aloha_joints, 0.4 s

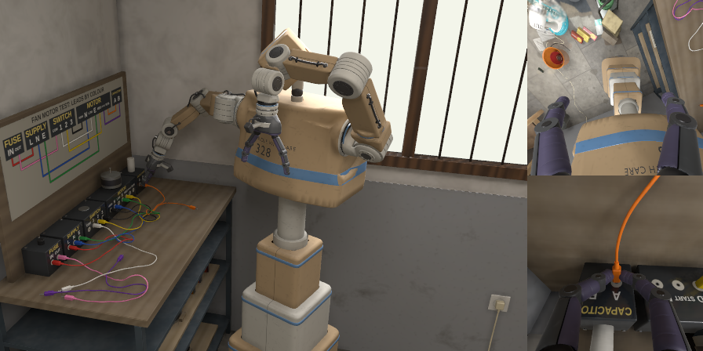R joints 100 126 -139 68 -24 2 15, -23 -797 49, 18 -40 -90, 91 41 -1, 5, tips 0 -9 146, 0 12 146. L joints 141 5 -92 98 -84 51 -84, 274 70 452, 0 0 -100, 0 -100 0, 126, tips 0 75 146, 0 -74 147. Torso joints 634. Base. Camera 1382 856 981, -75 -54 -38, -59 81 3
[2.463, 0.081, -1.598, 1.714, -1.468, 0.885, -1.471, 1.00, 0.000, 0.075, 0.146, 0.000, -0.074, 0.147, 1.750, 2.202, -2.432, 1.189, -0.421, 0.030, 0.271, 0.04, 0.000, -0.009, 0.146, 0.000, 0.012, 0.146, 0.634, 0.000, 0.000, 0.000]

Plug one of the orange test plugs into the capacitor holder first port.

[2.460, 0.076, -1.599, 1.712, -1.466, 0.882, -1.469, 1.00, 0.000, 0.075, 0.146, 0.000, -0.074, 0.147, 1.844, 2.176, -2.443, 1.090, -0.468, 0.046, 0.217, 0.00, 0.000, 0.023, 0.124, 0.000, -0.032, 0.112, 0.635, 0.000, 0.000, 0.000]
